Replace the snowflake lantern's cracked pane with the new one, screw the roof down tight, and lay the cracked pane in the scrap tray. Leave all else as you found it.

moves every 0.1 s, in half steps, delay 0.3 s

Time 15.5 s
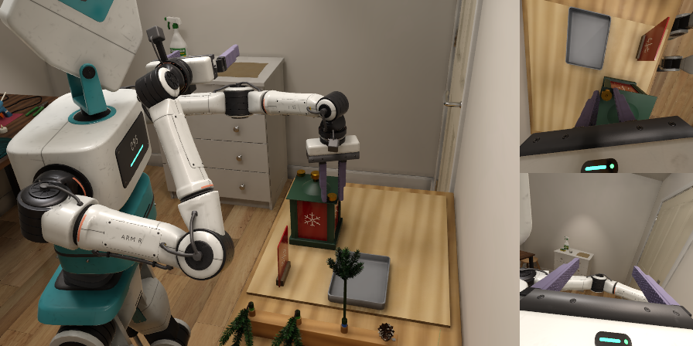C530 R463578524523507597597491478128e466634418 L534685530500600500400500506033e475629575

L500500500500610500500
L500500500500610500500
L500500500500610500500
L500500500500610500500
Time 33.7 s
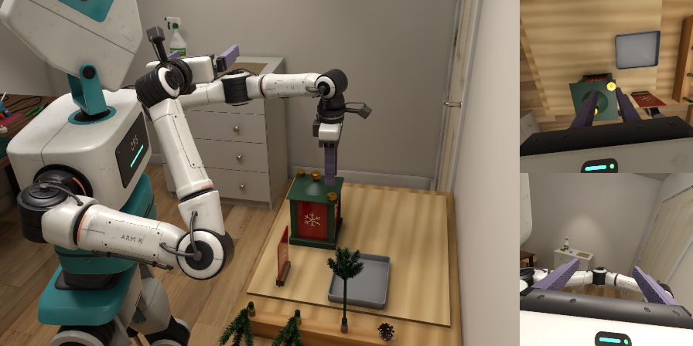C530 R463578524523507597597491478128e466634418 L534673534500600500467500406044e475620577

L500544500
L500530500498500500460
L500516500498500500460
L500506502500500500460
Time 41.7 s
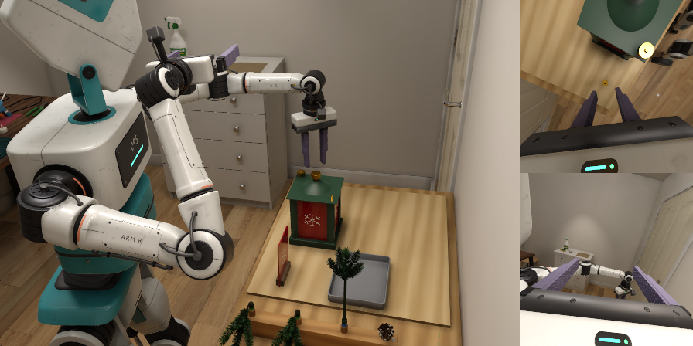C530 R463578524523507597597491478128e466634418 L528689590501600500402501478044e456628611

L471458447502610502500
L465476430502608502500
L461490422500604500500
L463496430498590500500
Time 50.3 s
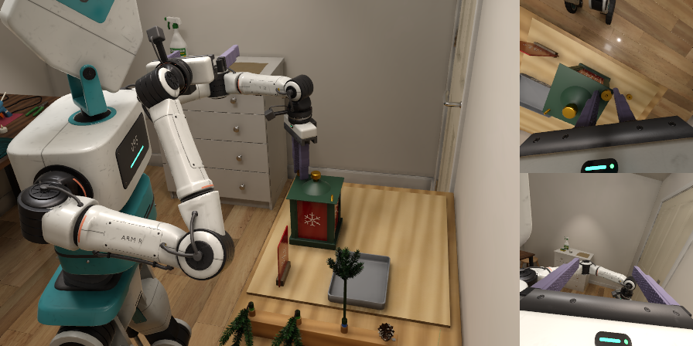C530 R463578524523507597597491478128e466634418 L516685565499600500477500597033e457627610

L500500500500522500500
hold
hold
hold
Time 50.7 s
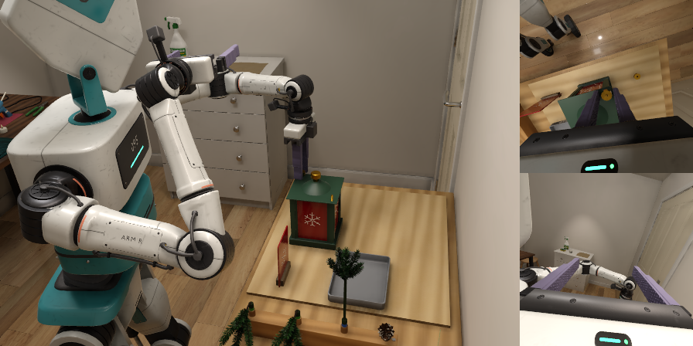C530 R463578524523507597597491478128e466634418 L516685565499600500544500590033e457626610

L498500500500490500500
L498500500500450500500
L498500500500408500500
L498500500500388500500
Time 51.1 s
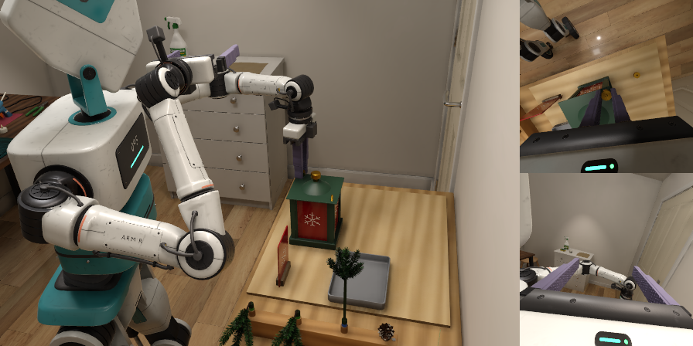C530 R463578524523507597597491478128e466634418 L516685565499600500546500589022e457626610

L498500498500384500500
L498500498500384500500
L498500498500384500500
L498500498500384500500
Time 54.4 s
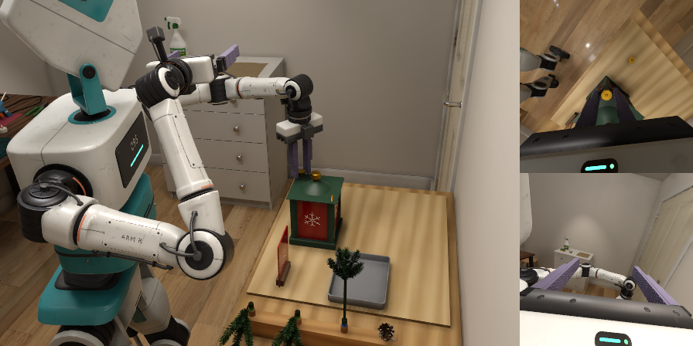C530 R463578524523507597597491478128e466634418 L516685565500600500584500555033e457631609

L500500500500610500500
L500500500500612500500
L500500500500612500500
L500500500500610500500
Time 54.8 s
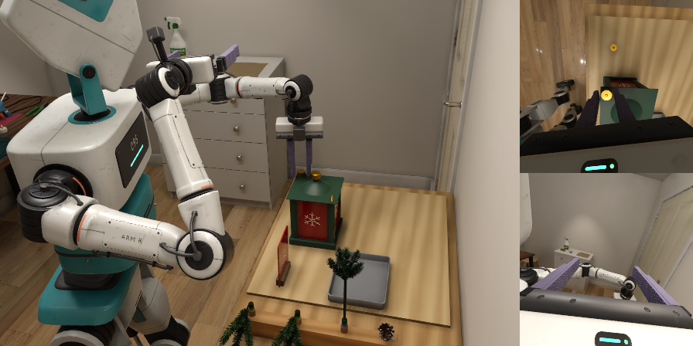C530 R463578524523507597597491478128e466634418 L516685565500600500598500479033e457631609

L502500500500610500500
L502500500500612500500e500490502
L500500500500612500500
L498498500500612500500
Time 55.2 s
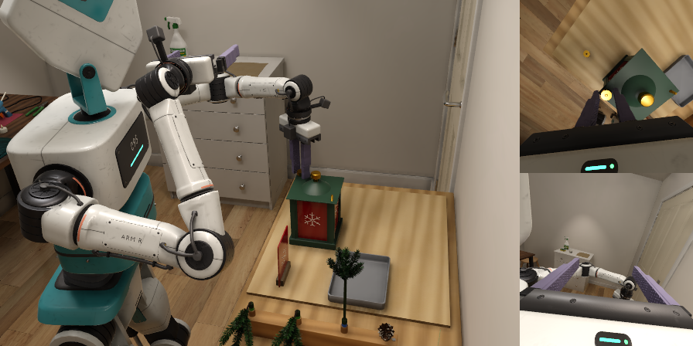C530 R463578524523507597597491478128e466634418 L516685565500600500549500413033e457630610

L500500500500612502500
L500500500500610502500
L500500500500610500500
L500500500500612500500
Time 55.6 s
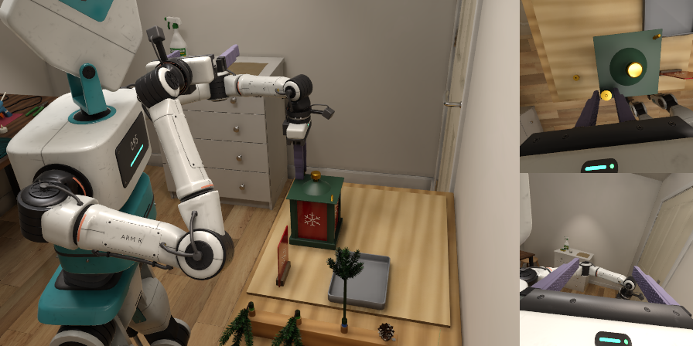C530 R463578524523507597597491478128e466634418 L516685565500600500465500406033e457629610

L500500500500612500500
L500500500500610500500
L500500500500610500500
L500500500500612500500
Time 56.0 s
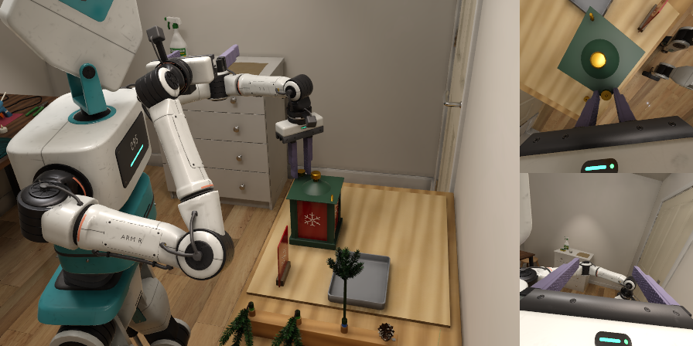C530 R463578524523507597597491478128e466634418 L516685565500600500406500465033e457628610

L500500500500612502500
L500500500500602502467
L500500500500562500500
L500500500500522500500
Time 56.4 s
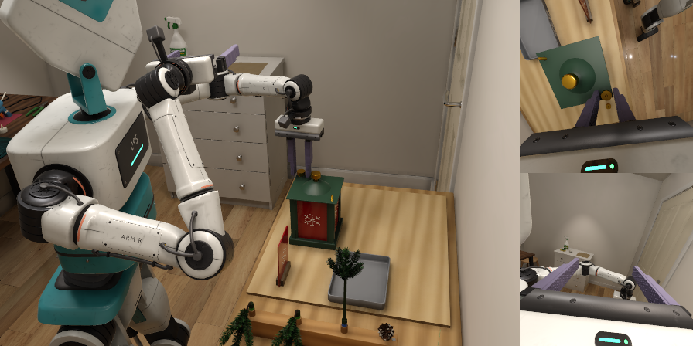C530 R463578524523507597597491478128e466634418 L516685565500600500412500548033e457628610

hold
L500500500500492500500
L500500500500450500500
L500500500500406500500e502496498
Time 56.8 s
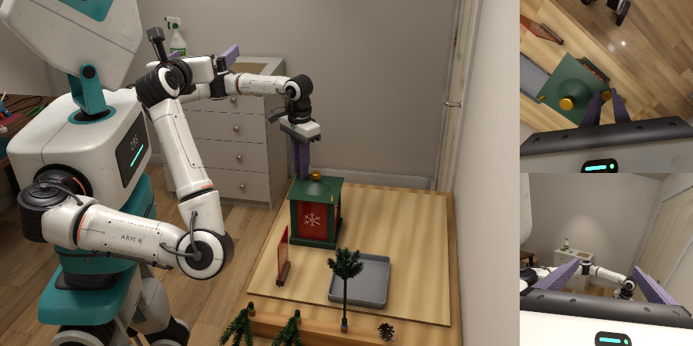C530 R463578524523507597597491478128e466634418 L516685565500600500446500584022e457628610

L500500500500388500500
L500500500500386500500
L500500500500386500500
L500500500500384500500
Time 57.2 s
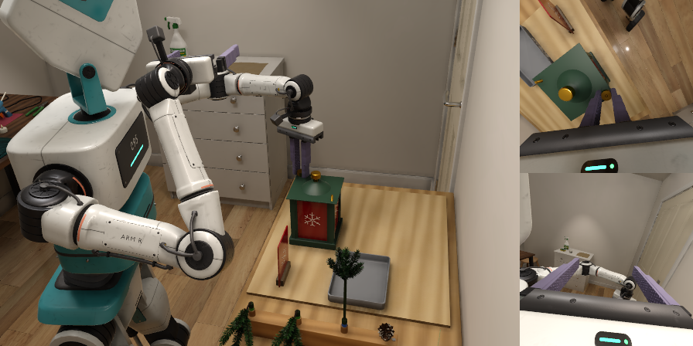C530 R463578524523507597597491478128e466634418 L516685565500600500419500558022e457627610

L500500500500384500500
L500500500500386500500
L500500500500386500500
L500500500500384500500
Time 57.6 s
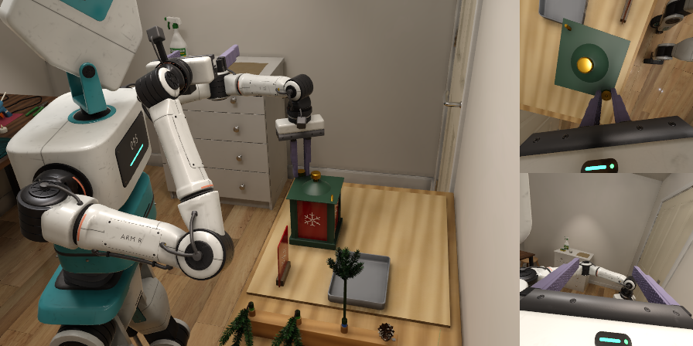C530 R463578524523507597597491478128e466634418 L516685565500600500403500474022e457628610

L498500500500384500500e500496502
L498500500500386500500
L498500500500386500500
L498500500500384500500
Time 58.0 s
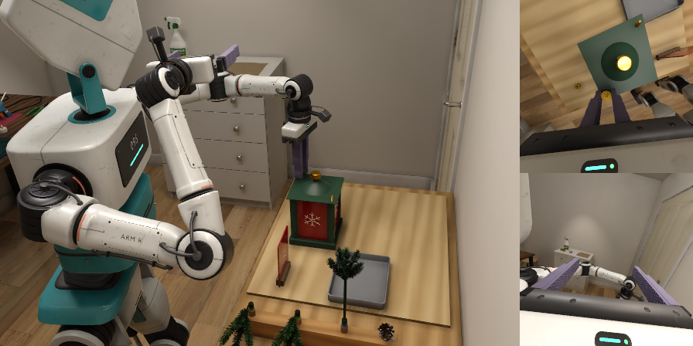C530 R463578524523507597597491478128e466634418 L516685565500600500459500409022e457629610

L498500500500384500500
L498500498500386500500
L498500498500386500500
L498500498500384500500
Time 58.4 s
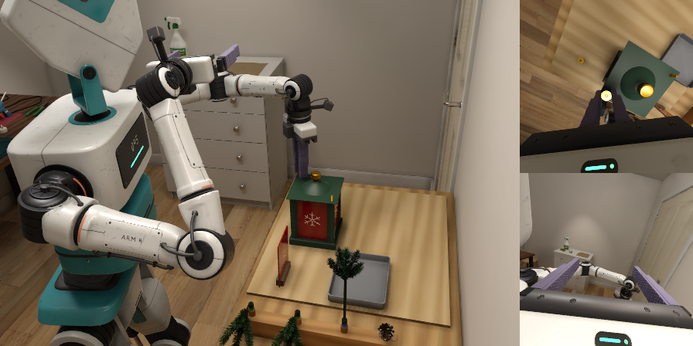C530 R463578524523507597597491478128e466634418 L516685565500600500545500411022e457629610

L500500498500384500500
L500500498500394500511
L500500498500434500500
hold
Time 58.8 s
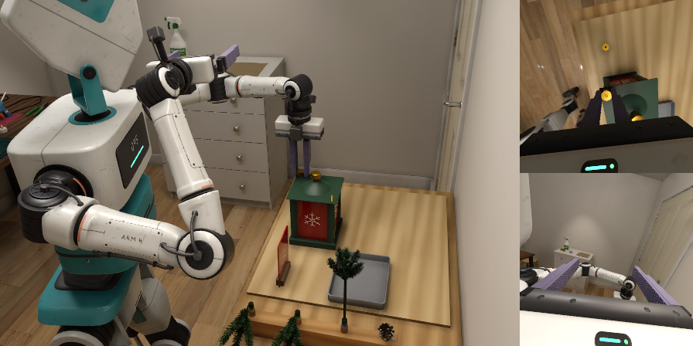C530 R463578524523507597597491478128e466634418 L516685565500600500598500478022e457630610

hold
L500498500500500500500
hold
hold
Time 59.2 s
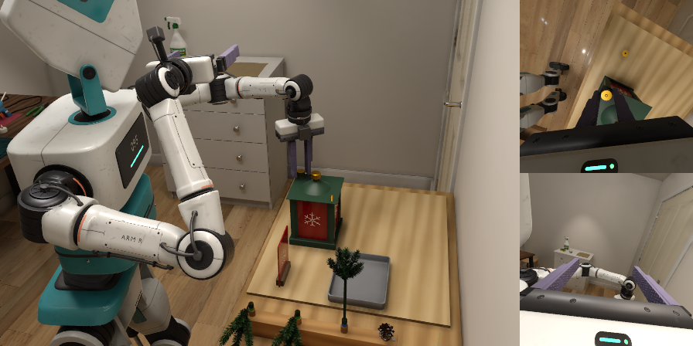C530 R463578524523507597597491478128e466634418 L516685565500600500596500529033e457631609

hold
L500500502500548500500
L500502502500596500500
L500502500500610500500
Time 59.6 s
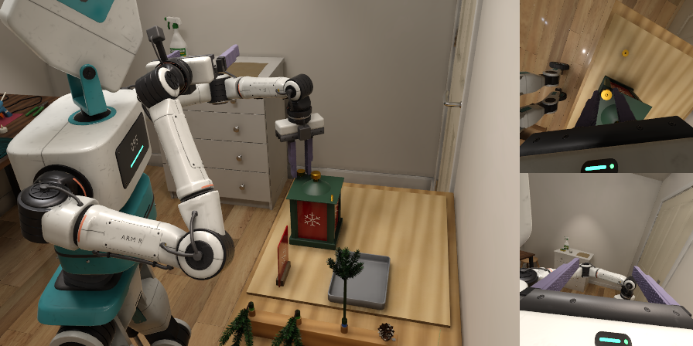C530 R463578524523507597597491478128e466634418 L516685564500600500596500529033e457631609

L500500500500610500500
L500498500500612500500
L500500500500612500500
L500500500500610500500e500490502
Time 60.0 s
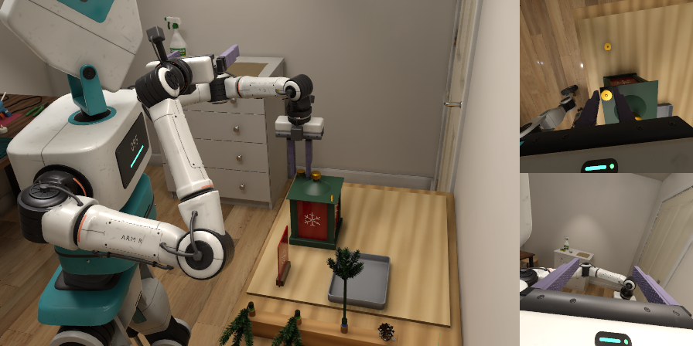C530 R463578524523507597597491478128e466634418 L516685565500600500593500463033e457631610

L500500500500610500500
L500500500500612500500
L500500500500612500500
L500500500500610502500
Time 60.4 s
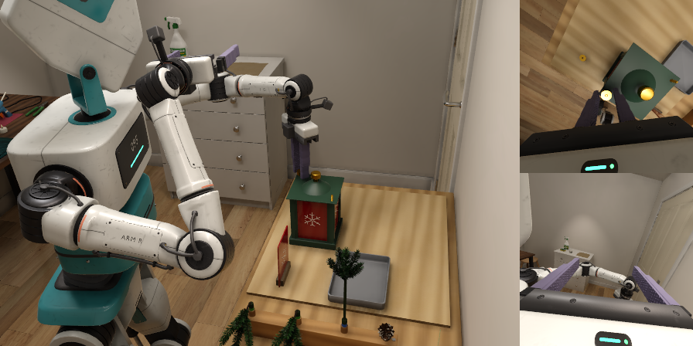C530 R463578524523507597597491478128e466634418 L516685565500600500533500405033e457629610

L500500500500610502500
L500500500500612500500
L500500500500612500500
L500500500500610500500
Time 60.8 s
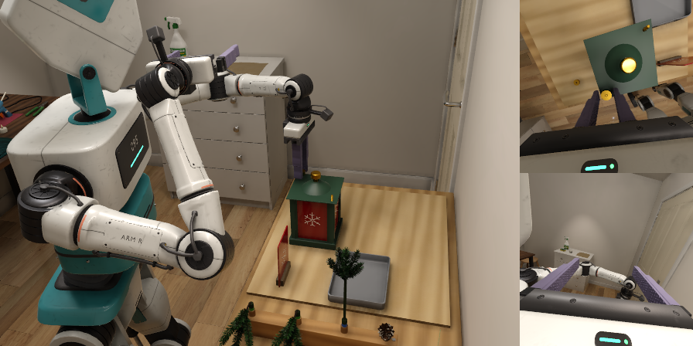C530 R463578524523507597597491478128e466634418 L516685565500600500450500413033e457629610

L500500500500610500500
L500500500500612500500
L500500500500612500500
L500500500500612502500
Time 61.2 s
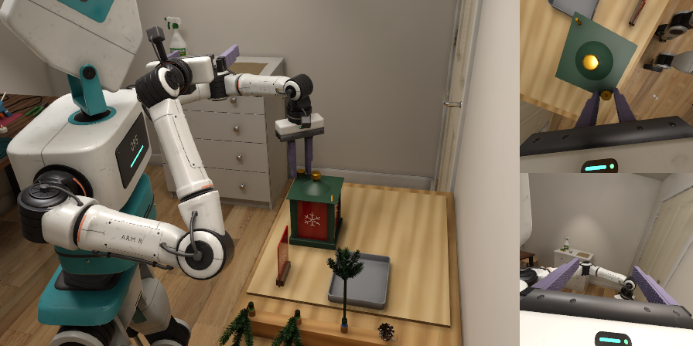C530 R463578524523507597597491478128e466634418 L516685565500600500402500481033e457628610

L500500500500610502500
L500500500500610500500e497490504
L500500500500604500467
L500500500500564500500
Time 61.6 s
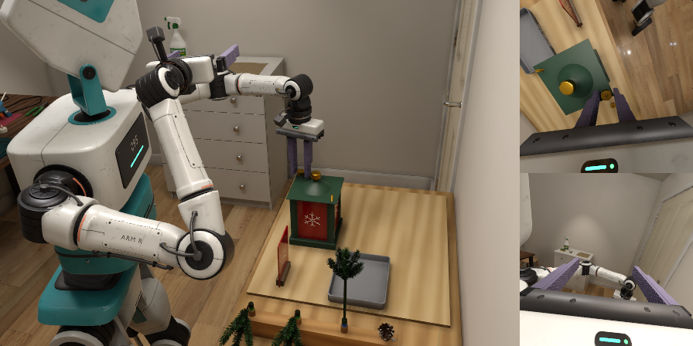C530 R463578524523507597597491478128e466634418 L516685565500600500422500562033e457628610

L500500500500522500500
hold
L500500500500492500500
L500500500500454500500
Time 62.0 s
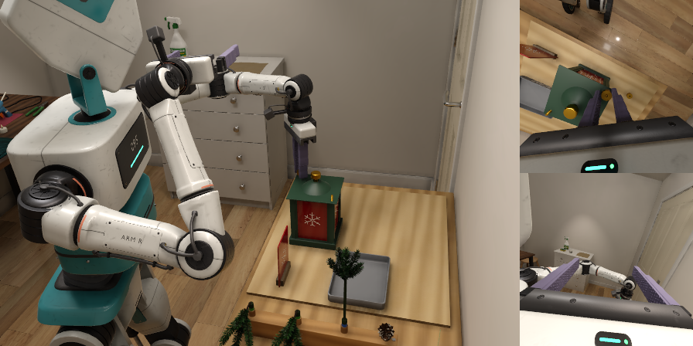C530 R463578524523507597597491478128e466634418 L516685565500600500471500596023e457627610

L500500500500414500500
L500500500500398500500
L500500500500394500500
L500500500500394500500
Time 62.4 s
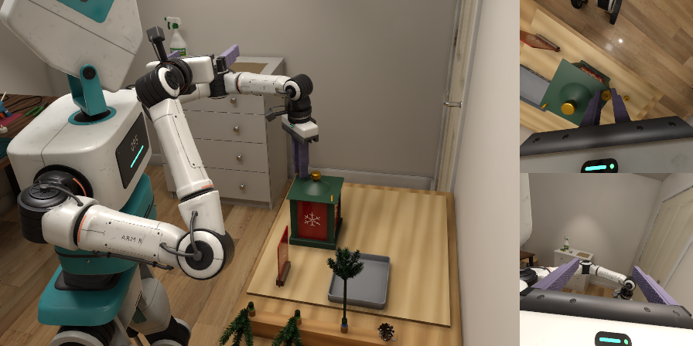C530 R463578524523507597597491478128e466634418 L516685565500600500449500586022e457627610

L500500500500396500500
L500500500500396500500
L500500500500394500500
L500500500500394500500
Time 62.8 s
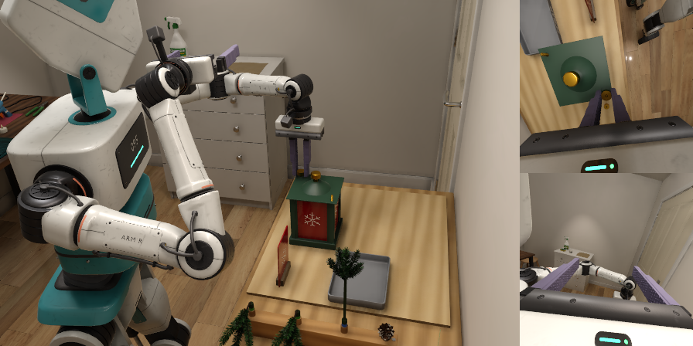C530 R463578524523507597597491478128e466634418 L516685565500600500403500523022e457628610

L500500500500394500500
L500500500500394500500
L500500500500396500500e500498500
L500500500500396500500
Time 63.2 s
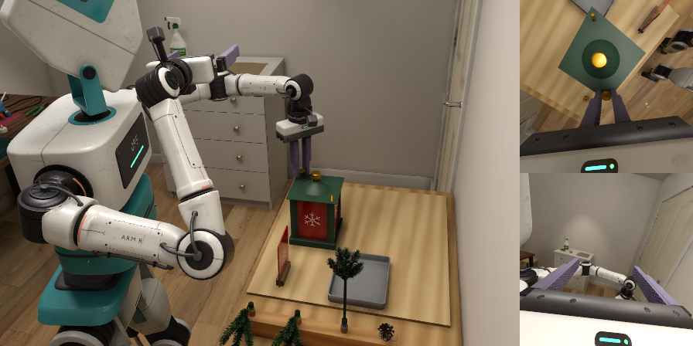C530 R463578524523507597597491478128e466634418 L516685565500600500417500445022e457628610

L500500500500394500500
L498500500500394500500
L498500500500396500500
L498500500500396500500
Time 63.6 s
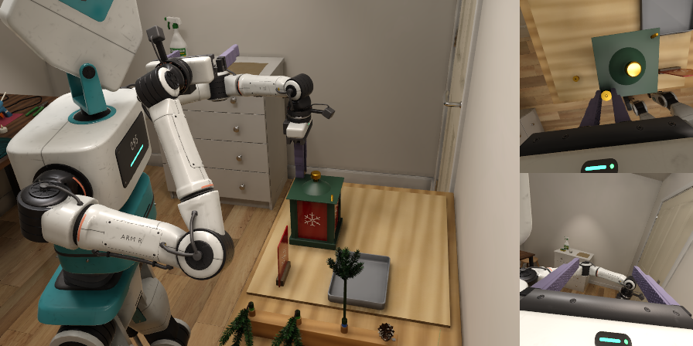C530 R463578524523507597597491478128e466634418 L516685565500600499483499402022e457629610

L500500500500394500500
L500500500500394500500
L500500498500396500500
L500500498500396500500e502496498
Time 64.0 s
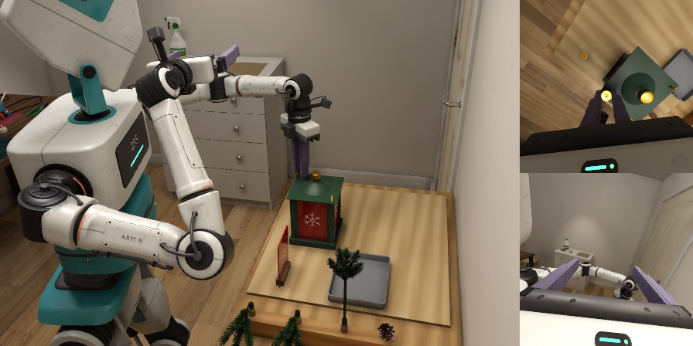C530 R463578524523507597597491478128e466634418 L516685565500600500559499419022e457630610

L500498500500402500500
L500496500500440500500
L500496500500480500500
hold
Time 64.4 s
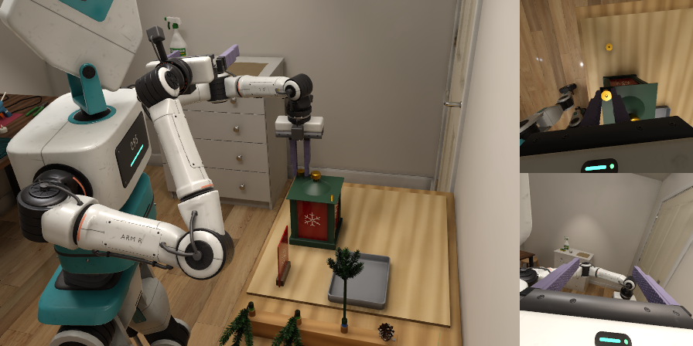C530 R463578524523507597597491478128e466634418 L516685565500600500599500487022e457630610

hold
hold
L500482500
L499464504500506500500
L499456520500534500500
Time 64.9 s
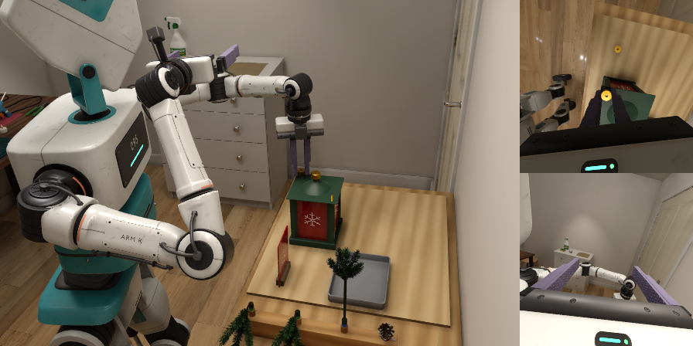C530 R463578524523507597597491478128e466634418 L516684565500600500600500504022e457630610

L498458546500564502500
L497480578500584502500e469470536
L496506602500592500500
L496532600500598500500
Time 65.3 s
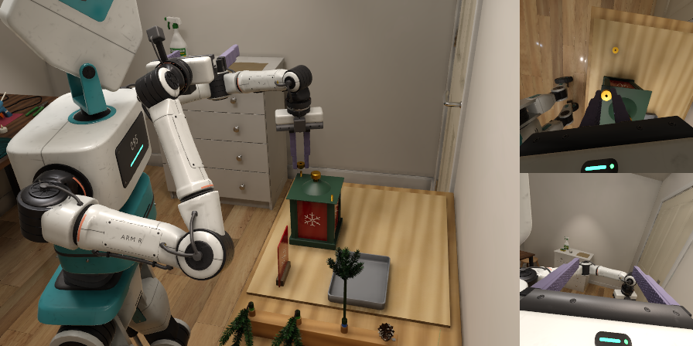C530 R463578524523507597597491478128e466634418 L516678567501600500600499492022e457627610

L496556582500602500500
L498584556500602498500
L501604536500602498500
L501618524502602500500
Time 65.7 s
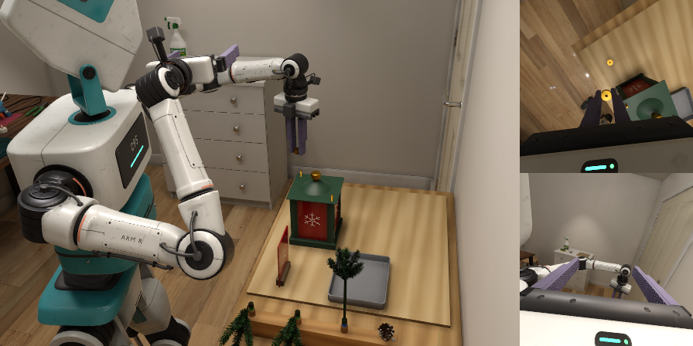C530 R463578524523507597597491478128e466634418 L515678586500600500572500431022e448624619

L499622518500596500500
L499610510500564498500
L499590504500530498500
L500570502
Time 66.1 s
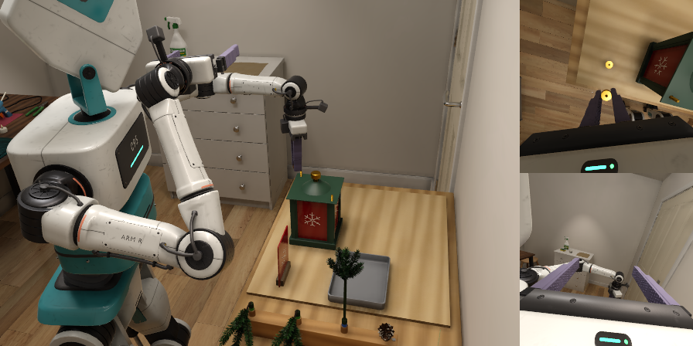C530 R463578524523507597597491478128e466634418 L514700596499600500502500400022e444631621

L500554500
L500532498
L500516500500502500522
hold
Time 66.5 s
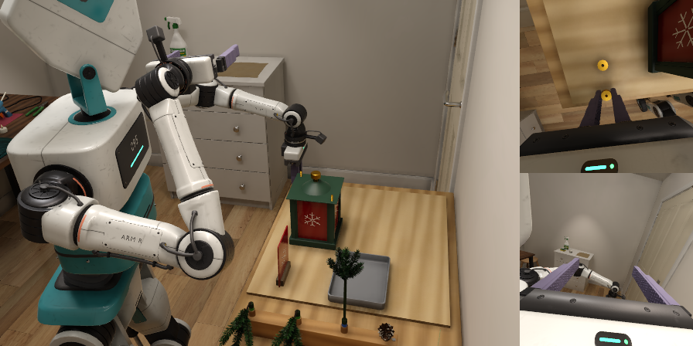C530 R463578524523507597597491478128e466634418 L514721598500600500471500404022e444638619

hold
hold
hold
hold
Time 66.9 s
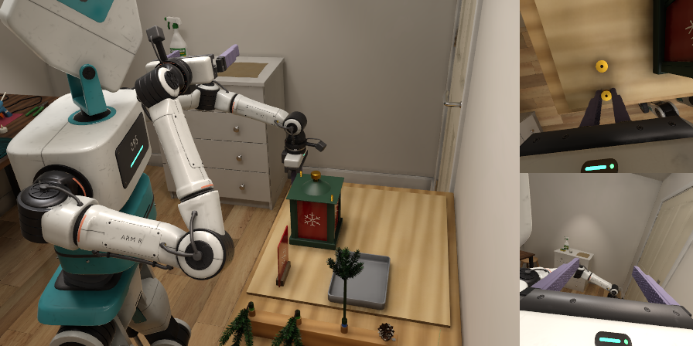C530 R463578524523507597597491478128e466634418 L514726597500600500471500404022e445640619

hold
hold
L500470500500500500508
L500434498500500498500
L503404492497498493500
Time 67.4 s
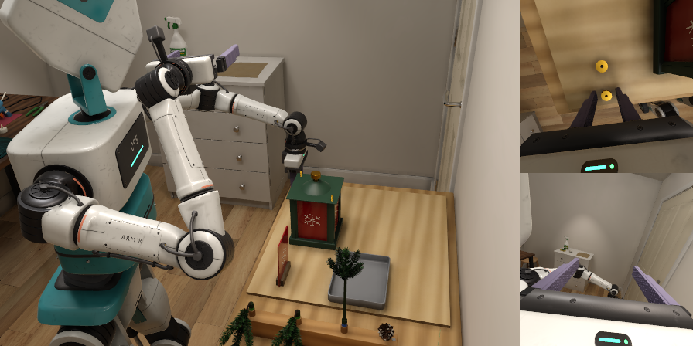C530 R463578524523507597597491478128e466634418 L514726597500600500471500404044e445640619

L504390486495498489500
L506384483496500483500
L509384477495500481500
L508390469493498481500
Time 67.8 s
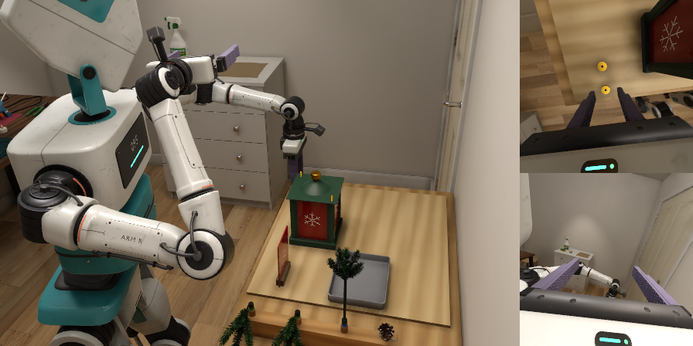C530 R463578524523507597597491478128e466634418 L515710596504600499471500404052e443635621

L508400461493498481500
L508416445493498479500
L508432428493498479500
L509448410493498481500
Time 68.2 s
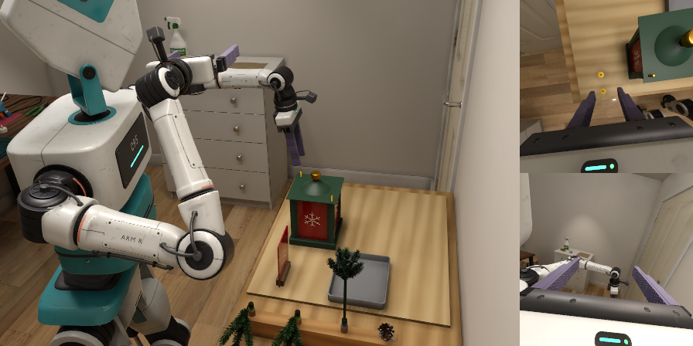C530 R463578524523507597597491478128e466634418 L517685590519598495472501404052e437628626

L507464396493498481500e524492487
L506476388493500479500
L506480390495500479500
L505486410494500485500
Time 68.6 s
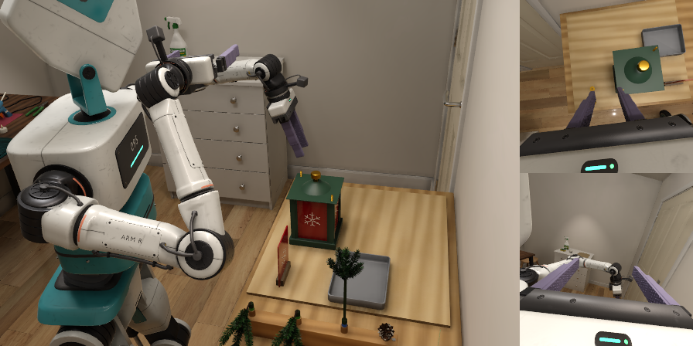C530 R463578524523507597597491478128e466634418 L518671573535593491474500403052e438626626

L503492438495500489500
L500496470
L499500490
L500500500498500500500
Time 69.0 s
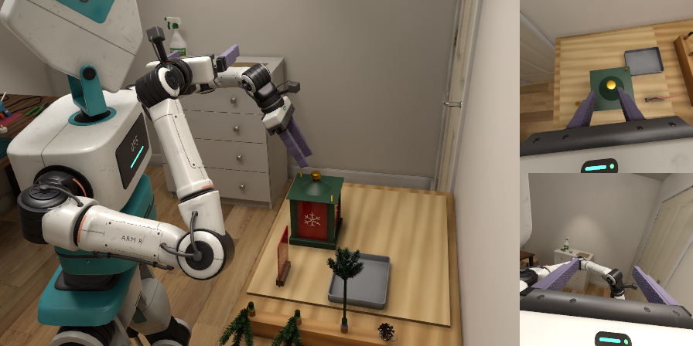C530 R463578524523507597597491478128e466634418 L520667551547587488474500403052e446626620

hold
L502504500
L512520498
L521538497
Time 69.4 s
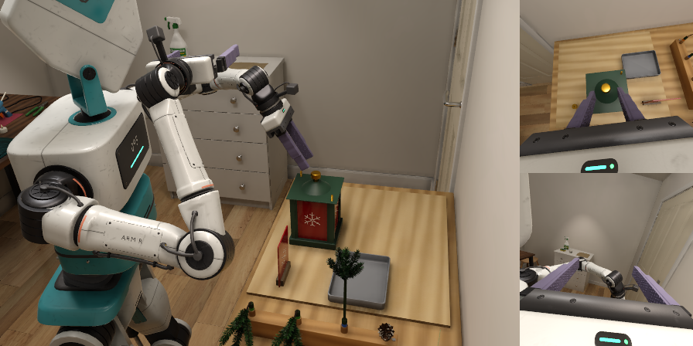C530 R463578524523507597597491478128e466634418 L520666549549586487475500403052e448626619

L523544495
L523540493
L519532495
L513522496
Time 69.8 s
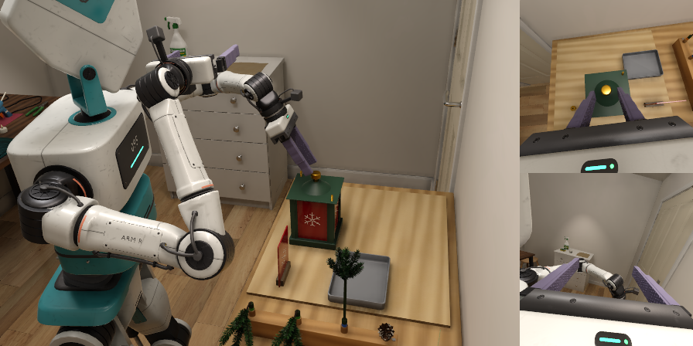C530 R463578524523507597597491478128e466634418 L523672548548587487474500403052e448628618

L506512499
hold
L500500500
L500498500500500500460
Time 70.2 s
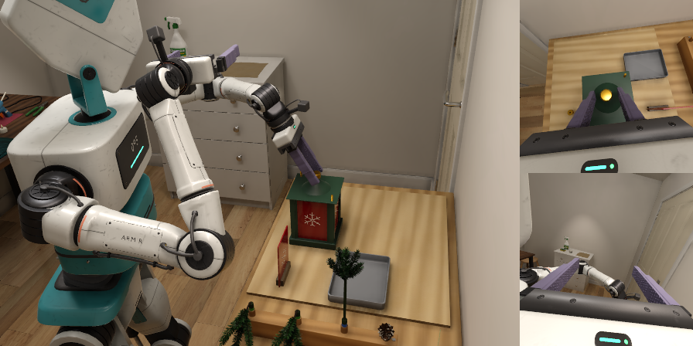C530 R463578524523507597597491478128e466634418 L527678547548586487474500403052e450631616

L500498500500500500460
L500498500500500500460
L500500500500500500460
L500500500500500500490
L500500500500500500490
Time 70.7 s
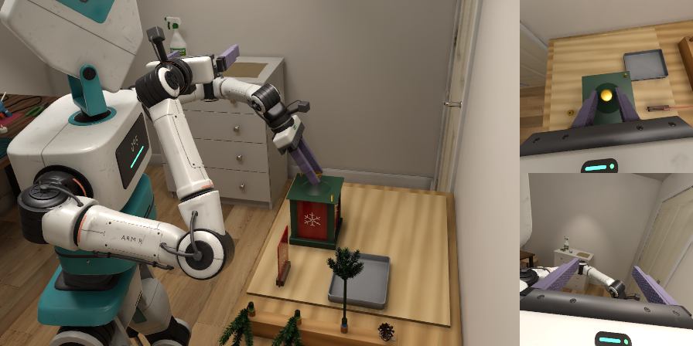C530 R463578524523507597597491478128e466634418 L527678547549586487474500403032e450631616

L500500500500500500490
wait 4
L500486498
L500472498
L500462500
L501460504
L510456514
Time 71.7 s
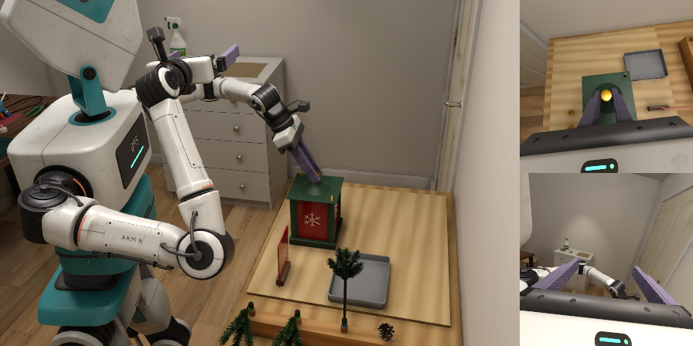C530 R463578524523507597597491478128e466634418 L527678547548587487474500403027e450631616

R502504500498500500460 L524458530
R513530508493500503460 L548474557
R528560514485500506460 L569494583
R544586520479502509500 L579502596
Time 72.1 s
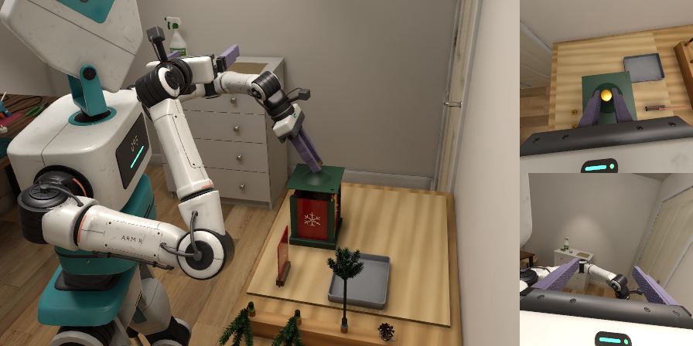C530 R463578524523507597597491478128e466634418 L528669548548587487474500403027e451628616

R549604525474502510460 L579504596e502494498
R551612525472502510460 L576508592
R553612524470504510460 L571516585
R553612524470504512462 L557538569
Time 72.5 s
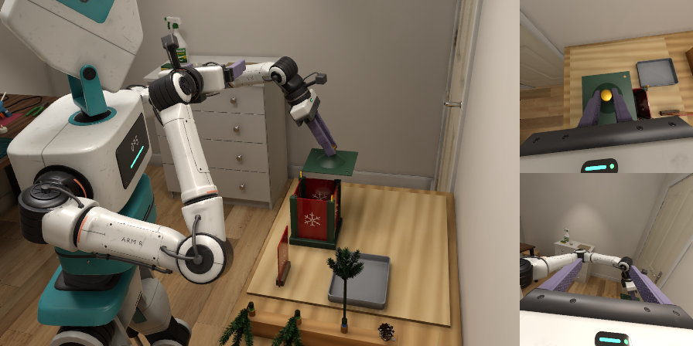C530 R469590527523518596597492478103e465637418 L541666565548587486474499403027e450627617

R553610524472504512500 L542564548
R553612524472504510500 L524592528
R551610523470504510500 L512610514
R552610521470504510500 L505622507
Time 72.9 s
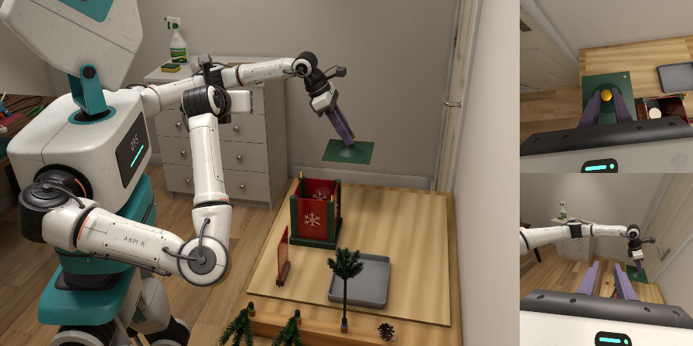C530 R481615533522540589597496478026e465640419 L556671584548587486474499403027e453627614

R552608521472504510500 L503620505
R552608521472504510500 L502602502
R552608521473504508500e504504555 L502582500
R552606521473506508500 L500564502
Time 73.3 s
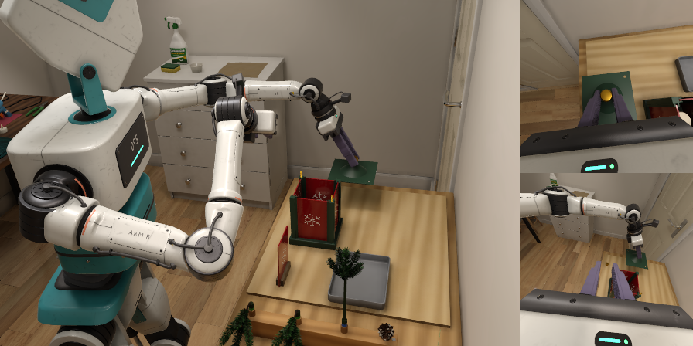C530 R493640539520561577597498476026e466641426 L560694589548586487474500403027e453636612

R548602521475506509500 L498548500
R538578516481504505500 L498528500
R527552510488504502500 L500514498500500500525
R514524504494502501500
